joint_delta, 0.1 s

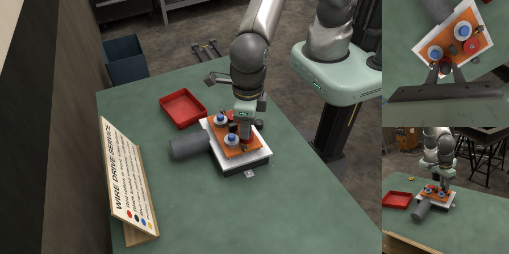R joints -21 33 18 92 -12 57 75, 500 305 106, 0 0 -100, -55 -84 0, 34. Torso joints 505. Camera 727 765 648, -13 -69 -71, -95 30 -12

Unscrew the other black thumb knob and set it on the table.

R448493427499548496759500
